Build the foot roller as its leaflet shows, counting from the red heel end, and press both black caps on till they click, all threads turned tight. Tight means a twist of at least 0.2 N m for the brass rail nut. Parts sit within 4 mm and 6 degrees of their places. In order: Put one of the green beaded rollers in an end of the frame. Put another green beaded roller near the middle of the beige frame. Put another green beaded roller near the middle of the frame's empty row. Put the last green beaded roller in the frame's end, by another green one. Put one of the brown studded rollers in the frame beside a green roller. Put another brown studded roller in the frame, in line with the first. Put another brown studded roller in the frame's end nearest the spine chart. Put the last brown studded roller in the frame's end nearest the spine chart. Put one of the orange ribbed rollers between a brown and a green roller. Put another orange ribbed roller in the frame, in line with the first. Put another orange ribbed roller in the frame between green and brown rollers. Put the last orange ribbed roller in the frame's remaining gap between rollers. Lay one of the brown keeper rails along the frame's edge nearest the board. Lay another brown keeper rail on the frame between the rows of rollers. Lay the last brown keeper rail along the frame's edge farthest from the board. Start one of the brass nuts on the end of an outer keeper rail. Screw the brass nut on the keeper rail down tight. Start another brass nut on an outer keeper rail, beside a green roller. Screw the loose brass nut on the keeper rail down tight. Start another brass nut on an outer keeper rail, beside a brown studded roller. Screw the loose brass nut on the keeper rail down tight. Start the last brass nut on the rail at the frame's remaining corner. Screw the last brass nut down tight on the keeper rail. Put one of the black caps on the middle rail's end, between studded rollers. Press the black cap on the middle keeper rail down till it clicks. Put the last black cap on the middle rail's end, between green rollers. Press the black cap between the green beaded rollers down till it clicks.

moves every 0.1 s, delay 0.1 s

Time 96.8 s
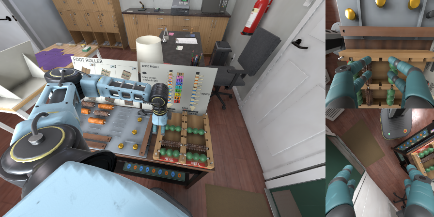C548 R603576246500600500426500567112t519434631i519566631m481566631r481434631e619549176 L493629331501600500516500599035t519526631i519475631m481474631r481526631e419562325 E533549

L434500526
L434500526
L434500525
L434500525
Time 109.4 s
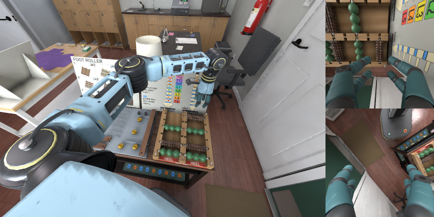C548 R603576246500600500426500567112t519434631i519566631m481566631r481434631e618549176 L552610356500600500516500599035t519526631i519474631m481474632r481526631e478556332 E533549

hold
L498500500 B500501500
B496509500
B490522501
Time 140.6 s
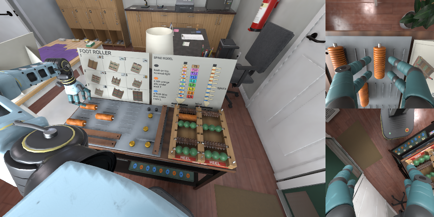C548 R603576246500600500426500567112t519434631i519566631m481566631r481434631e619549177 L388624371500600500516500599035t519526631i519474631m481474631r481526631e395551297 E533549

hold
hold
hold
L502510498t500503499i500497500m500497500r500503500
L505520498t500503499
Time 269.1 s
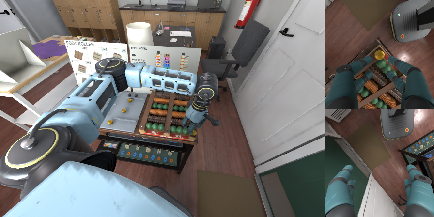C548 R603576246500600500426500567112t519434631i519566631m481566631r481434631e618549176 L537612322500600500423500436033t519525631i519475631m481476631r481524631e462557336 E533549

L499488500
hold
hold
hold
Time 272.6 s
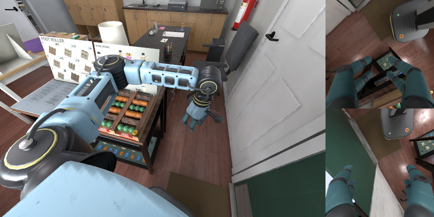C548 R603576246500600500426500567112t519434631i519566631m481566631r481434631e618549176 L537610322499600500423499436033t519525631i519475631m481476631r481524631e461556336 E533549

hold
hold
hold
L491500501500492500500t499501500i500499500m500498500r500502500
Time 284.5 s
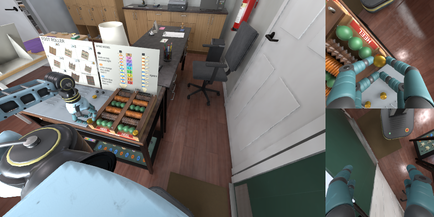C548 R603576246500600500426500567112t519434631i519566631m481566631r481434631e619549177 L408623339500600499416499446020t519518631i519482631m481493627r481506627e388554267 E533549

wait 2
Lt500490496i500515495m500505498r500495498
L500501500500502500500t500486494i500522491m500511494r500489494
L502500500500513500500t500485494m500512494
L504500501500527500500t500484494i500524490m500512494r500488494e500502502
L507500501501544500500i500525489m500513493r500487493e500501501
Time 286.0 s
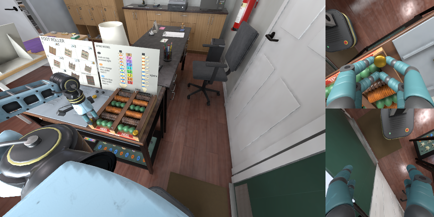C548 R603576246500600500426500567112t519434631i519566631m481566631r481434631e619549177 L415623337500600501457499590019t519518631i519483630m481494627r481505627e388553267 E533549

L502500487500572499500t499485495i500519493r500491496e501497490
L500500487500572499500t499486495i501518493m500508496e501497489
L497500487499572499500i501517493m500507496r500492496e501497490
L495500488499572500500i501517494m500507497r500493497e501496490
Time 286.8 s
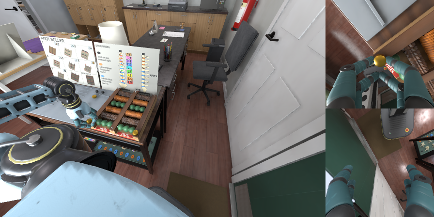C548 R603576246500600500426500567112t519434631i519566631m481566631r481434631e619549177 L412623331500600500590499543019t519518631i519483631m481493627r481505627e389551260 E533549

L489500497499572500500e500499496
L489500500499572500500e500499500
L490500502499572500500e500499504
L491501504500572499500e500501506
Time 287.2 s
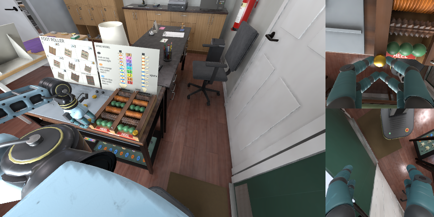C548 R603576246500600500426500567112t519434631i519566631m481566631r481434631e619549177 L408623332500600500587500451019t519518631i519482631m481493627r481505627e389550260 E533549

L492501506500570499500e499500505
L494500506500560500500i501516494m500505498r500495498e500500508
L496500505500547500500t499490497i501516494e500499508
L497500503500532500500i501516494m500504498e500501505
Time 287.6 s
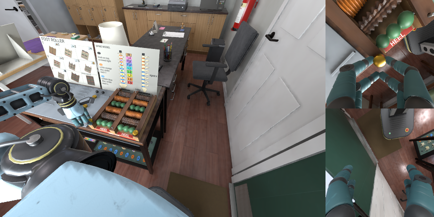C548 R603576246500600500426500567112t519434631i519566631m481566631r481434631e619549177 L407623334500600500539500408019t519517630i519482631m481493628r481506628e389550262 E533549

L498500502500519500500t500491497i501516495r500496498
Li501515495m500504498
Li501514495m500503498r500497498
Lt500492497i501514495m500503499r500497499
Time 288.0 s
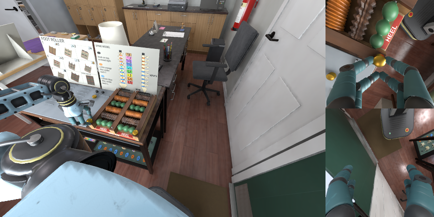C548 R603576246500600500426500567112t519434631i519566631m481566631r481434631e619549177 L406623335500600500517500402020t519517631i519481631m481493628r481506628e388550263 E533549

Li501514495m500502499r500498499
Li501514495m500503499r500497499
Lt499491497i501515495m500504498r500496498
Lt500495499i500508498m500502499r500498499
Lt501500500i500499500m500499500r500501500
L499501499t500502500i500498500m500498500r500502500
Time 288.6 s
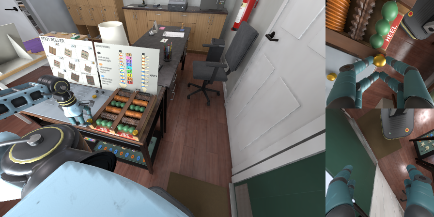C548 R603576246500600500426500567112t519434631i519566631m481566631r481434631e619549177 L406623335500600500517500401022t520518631i519480631m481492628r481507628e388550263 E533549

Lt500504500i500496500m500496501r500504501
Lt499507500i500494500m500489502r500512502
Li500494500m500488502r500514502
L501499498500493500500t500502500i500498500m500489502r500513502
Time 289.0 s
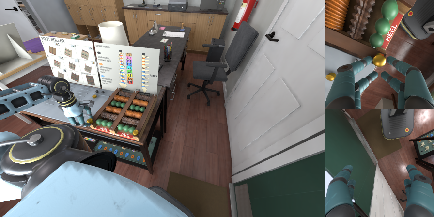C548 R603575246500600500426500567112t519434631i519566631m481566631r481434631e619549177 L406624335500600500518500402034t519525631i519474631m481482630r481518630e389550263 E533549

L501499496500481500500m500492502
L502499493500464500500m500495501r500505501e501500496
L504499491500447500500e501501494
L506499491500435500500e501500494
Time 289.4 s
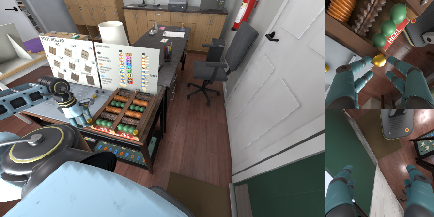C548 R603575246500600500426500567112t519434631i519566631m481566631r481434631e619549177 L407623333500600499550499414033t519524631i519475631m481476631r481523631e389550261 E533549

L508499492500430500500e501499495
L510499493500428500500e501501497
L511499495500427500500e500502497
L511499497500427500500e500502500
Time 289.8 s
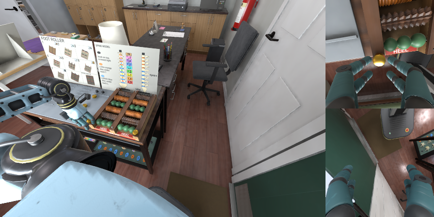C548 R603575246500600500426500567112t519434631i519566631m481566631r481434631e619549177 L410623331501600500598499479033t519524631i519475631m481476631r481524631e389550260 E533549

L511500500500427500500e500502505
L511500503500427500500e499503506
L510499505500427500500e499503508
L509499507500427500500e499503510
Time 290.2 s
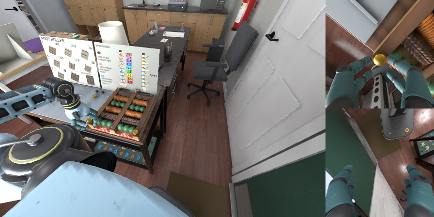C548 R603575246500600500426500567112t519434631i519566631m481566631r481434631e619549177 L413623332501600500580499560033t519524631i519475631m481476631r481524631e389551261 E533549

L507499509500427500500e499503511
L505500510500427501500e499503513
L503499511500427501500e499503512
L500499511500427500500e499503510
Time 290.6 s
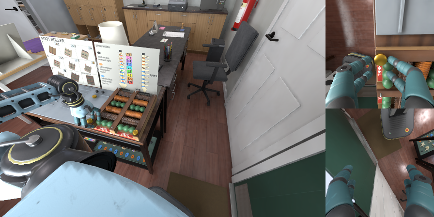C548 R603575246500600500426500567112t519434631i519566631m481566631r481434631e619549177 L415623335500600500507500600033t519524631i519475631m481476631r481524631e388552265 E533549

L497499511500427500500e500503511
L495500510500427500500e500502509
L493500508500427501500e500502507
L491499506500427501500e500502505
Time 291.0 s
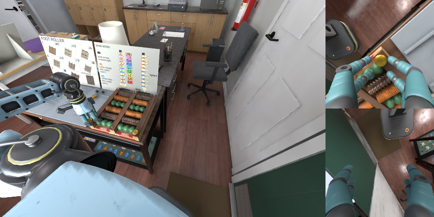C548 R603575246500600500426500567112t519434631i519566631m481566631r481434631e619549177 L414622339500600500429500571033t519524631i519475631m481476631r481524631e388552268 E533549

L490499504500427500500e500502502
L489499502501428500500e500501499
L488499500501428500500e500501496
L489499498500434501500e500502497
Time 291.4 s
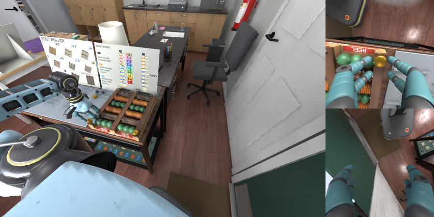C548 R603576246500600500426500567112t519434631i519566631m481566631r481434631e619549177 L410623340500600500401500483033t519524631i519475631m481476631r481524631e388554268 E533549

L491499497500445500500
L494499497500460500500
L497499498500475500500
L499500499500487500500
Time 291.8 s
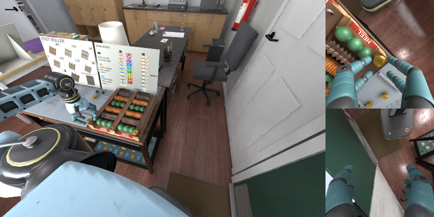C548 R603576246500600500426500567112t519434631i519566631m481566631r481434631e619549177 L408623339500600500418500443033t519524631i519475631m481476631r481524631e388554267 E533549

L499500499500494500500
hold
hold
hold
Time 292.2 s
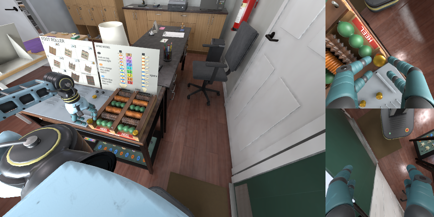C548 R603576246500600500426500567112t519434631i519566631m481566631r481434631e619549177 L408623339500600500421500439033t519524631i519475631m481476631r481524631e388554267 E533549

Lt499495500i500506500m500505500r500496500
hold
Lt500495500i500506500r500496500
Lt500495500i500501499m500505500r500496500
L500499499500501500500t501500500r500496500
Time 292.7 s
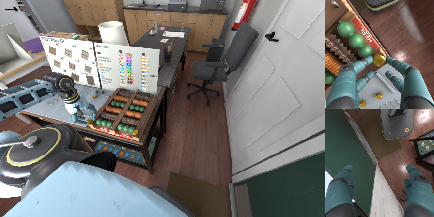C548 R603576246500600500426500567112t519434631i519566631m481566631r481434631e619549177 L408623339500600500421499439024t519519631i519479631m481482631r481519631e388554267 E533549

L501499499500503500500t500499500i500503499m500501500r500499500
L502499501500513500500t500489496i500520493m500515494r500485494
L504500502500527500500t500478490i500535483m500529484r500471485e500500504
L507500502500545500500t500473486i500540476m500534478r500466479e500502504
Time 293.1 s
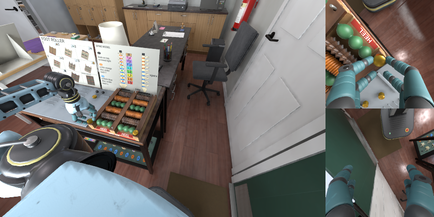C548 R603576246500600500426500567112t519434631i519566631m481566631r481434631e619549177 L409623339500600499410499456019t519517631i519482631m481495626r481506626e388553267 E533549

L509499502500559500500t500476488i500536480m500521487r500479487e500501505
L511498501500568500500t499479490i500532483m500516490r500484490e500501504
L512498499500572500500t499481491i500530485m500514492r500486492e500499502
L512498496500573499500t499482492i500528486m500513493r500487493e500498500
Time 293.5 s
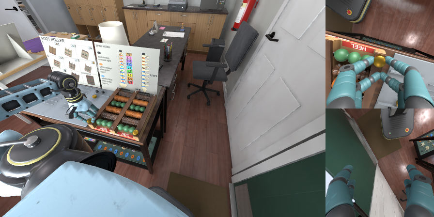C548 R603575246500600500426500567112t519434631i519566631m481566631r481434631e619549177 L412623340499600500402499521019t519517630i519482631m481495626r481506626e389553268 E533549

L511498494500573499500i500527487m500512493r500488493e500498497
L510498492500573500500t500482492e500498495
L509498490500573500500m500512494r500488494e500497494
L507499488500573500500e500497491
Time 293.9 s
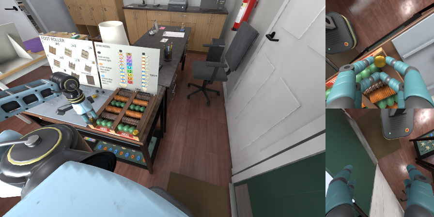C548 R603575246500600500426500567112t519434631i519566631m481566631r481434631e619549177 L415623337500600501462499592019t519518630i519482631m481495626r481506626e389553267 E533549

L505499487500573500500e500497489
L502498487500573500500e501497490
L500498487500573499500e501497488
L498498487499573499500e501497489
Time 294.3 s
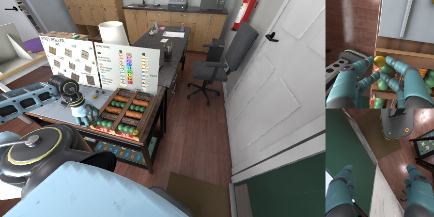C548 R603576246500600500426500567112t519434631i519566631m481566631r481434631e619549176 L415623334500600501535499594019t519518630i519482631m481495626r481506626e389552263 E533549

L495499488500573500500e501496488
L493499490500573500500e501496490
L492498492500573500500e501498492
L490498494500573500500e501499493
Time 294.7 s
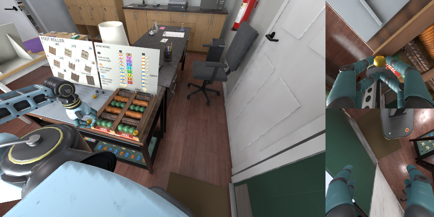C548 R603576246500600500426500567112t519434631i519566631m481566631r481434631e619549176 L412623331501600500594499535019t519518630i519482631m481495626r481506626e389551260 E533549

L490498496500573500500e501498496
L489498498500573500500e501499499
L490498501500573500500e500499501
L490499503500573500500e500499505
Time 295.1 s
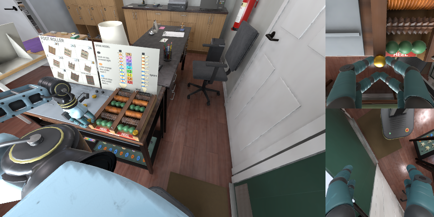C548 R603575246500600500426500567112t519434631i519566631m481566631r481434631e619549177 L409623332500600500588500452019t519518630i519482631m481495626r481506626e389550259 E533549

L491499505500571500500e499500505
L493499505500561500500e499501505
L495498504500548500500e500500506
L497498502500532500500e500501503
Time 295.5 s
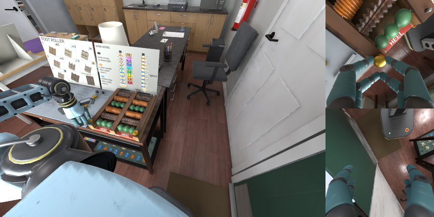C548 R603576246500600500426500567112t519434631i519566631m481566631r481434631e619549176 L407624334500600500533500406019t519518630i519482631m481495626r481506626e388551262 E533549

L497498501500519500500i501527487m500512493r500488493
Li501527487
Li501527487
L498499498i501527487
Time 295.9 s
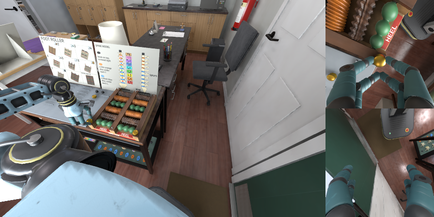C548 R603575246500600500426500567112t519434631i519566631m481566631r481434631e619549177 L406623335500600500517500401019t519518630i519482631m481495626r481506626e388550262 E533549

Li501527487
Li502527487
Li502527487
Lt500491497i501515495m500506497r500494497
Lt500500501i500499500m500501500r500501500
Lt500502500i500498500m500498500r500502500
Lt500504500i500496500m500496500r500504500
Lt500506500i500496500m500489502r500509502
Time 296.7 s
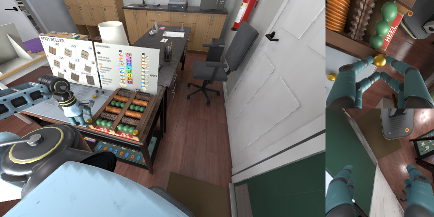C548 R603575246500600500426500567112t519434631i519566631m481566631r481434631e619549177 L406623335500600500517500401025t519519631i519479631m481493627r481508627e389550262 E533549

Lt499506500i500496499m500487503r500512503
L500499498500492500500t499502500i500498499m500487503r500512503
L501499496500480500500i500499500m500491503r500509503
L502499494500464500500m500494502e500500494
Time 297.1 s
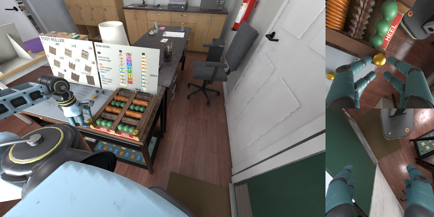C548 R603575246500600500426500567112t519434631i519566631m481566631r481434631e619549177 L406623334500600500525500403033t518525631i519475631m481479630r481521630e389550262 E533549

L504500492500448500500r500503501e501499495
L506500491500436500500e501499494
L508500491500430500500e501500494
L510499493500428500500m500499500r500501500e501501497
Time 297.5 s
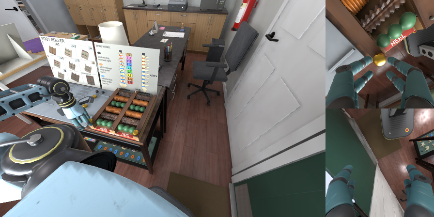C548 R603575246500600500426500567112t519434631i519566631m481566631r481434631e619549177 L408623332500600500573499432033t518524631i519475631m481476631r481524631e389550260 E533549

L511499495500427500500e500502497
L512499498500427500500e500502502
L512500501500427500500e499502503
L511500503500427500500e499502506
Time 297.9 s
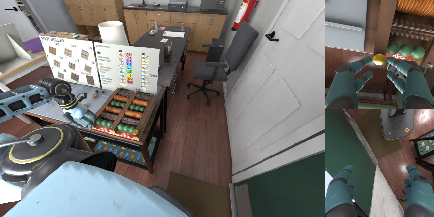C548 R603575246500600500426500567112t519434631i519566631m481566631r481434631e619549177 L411623331501600500599499511033t518524631i519475631m481476631r481524631e389550260 E533549

L510500505500427500500e499502508
L509500507500428500500e499503511
L507500508500428500500e499503511
L505499510500427500500e499503511
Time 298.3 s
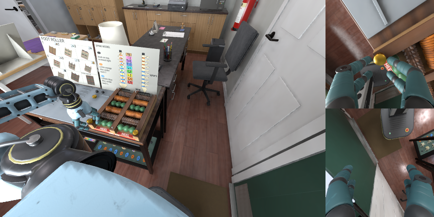C548 R603576246500600500426500567112t519434631i519566631m481566631r481434631e619549177 L415623333501600500549499587033t518524631i519475631m481476631r481524631e388552263 E533549

L502499511500427501500e499503512
L500499511500427501500e499504510
L498500511500427500500e500503511
L495500510500427500500e500503509
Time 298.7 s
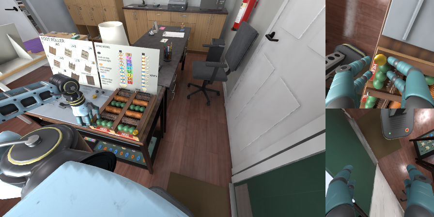C548 R603575246500600500426500567112t519434631i519566631m481566631r481434631e619549177 L415623337500600500466500594033t518524631i519475631m481476631r481524631e388552267 E533549

L493500509500427500500e500502508
L491499507500428501500e499502503
L490500504500428501500e500501502
L489499502501427501500e500501499
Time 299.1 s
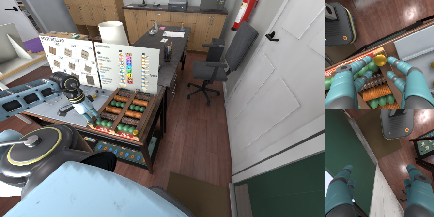C548 R603576246500600500426500567112t519434631i519566631m481566631r481434631e619549177 L413623339500600500411500546033t518524631i519475631m481476631r481524631e388554269 E533549

L489499500501427500500e500502496
L490499498501434500500e500501495
L491500497500445500500e500501496
L493500497500460500500
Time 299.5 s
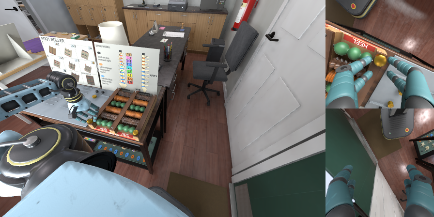C548 R603576246500600500426500567112t519434631i519566631m481566631r481434631e619549177 L409623340500600500406500467033t518524631i519475631m481476631r481524631e388554267 E533549

L496500498500475500500
L498499498500487500500
L500499499
hold
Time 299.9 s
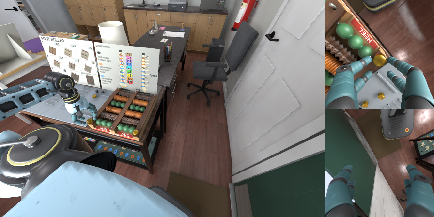C548 R603575246500600500426500567112t519434631i519566631m481566631r481434631e619549177 L408623339500600500419500441033t518524631i519475631m481476631r481524631e388553267 E533549

hold
hold
Lt500496500i500505500m500505500r500495500
hold
Lt500496500i500505500m500505500r500495500
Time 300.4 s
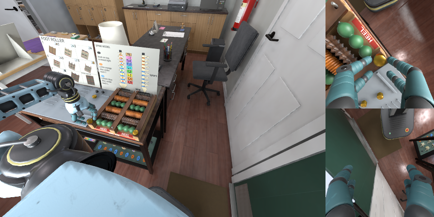C548 R603575246500600500426500567112t519434631i519566631m481566631r481434631e619549177 L408623339500600500420499440026t518521631i519479631m481479631r481521631e388553267 E533549

Lt500496500i500505500m500505500r500495500
Lt500501500i500501500m500501500r500499500
L500500499500503500500t500490497i500517494m500516494r500484494
L502500500500513500500t500479491i500533483m500531484r500470484
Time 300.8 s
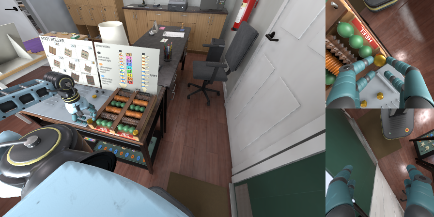C548 R603575246500600500426500567112t519434631i519566631m481566631r481434631e619549177 L408623339500600500419499442021t518519630i519481631m481489629r481511629e388553267 E533549

L504500501500527500500t500472485i500541473m500538474r500462474
L507499502500545500500t500474486i500539475m500525482r500475482e500502505
L509498502500560500500t500475488i500537478m500523485r500477485e500502505
L511497500500568500500t500476489i500535479m500522486r500478486e500502503
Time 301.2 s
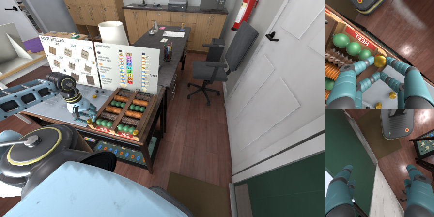C548 R603575246500600500426500567112t519434631i519566631m481566631r481434631e619549177 L411623340500600500400500492018t518518630i519483630m481495626r481505626e388554268 E533549

L512497498500572500500t500477490i500535480m500521487r500479487e500499502
L512498495500573500500t500478490i500534481m500520488r500480488e500498499
L511498493500574500500i500533482m500519488e500497497
L509498491500573500500t500479491i500531483m500518489r500482489e500498495
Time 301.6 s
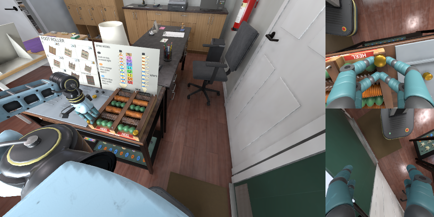C548 R603575246500600500426500567112t519434631i519566631m481566631r481434631e619549177 L414623338500600501428499570019t518518630i519483630m481495626r481505626e389553268 E533549

L508498489500573500500i500530484m500517490r500483490e500497493
L505498488500573500500t500480492i500530485r500483491e501497493
L503498487500574500500i500529485m500516491r500484491e501496491
L501498487499574500500t500481492i500529486e500497489
